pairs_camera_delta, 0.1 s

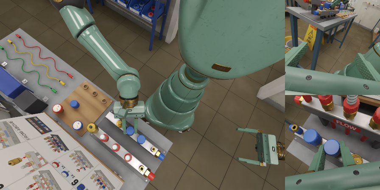R -49 141 577, -1 91 42, -100 3 -7, 32. L 415 208 610, -97 -12 22, 19 -93 33, 110. Base. Camera 673, 6 -38 -92

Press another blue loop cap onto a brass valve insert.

R: position x=+1 y=-1 z=-2 grip=+15 | L: position x=+0 y=+0 z=+0 | base forward=+0 left=+0 turn_left=+0.0
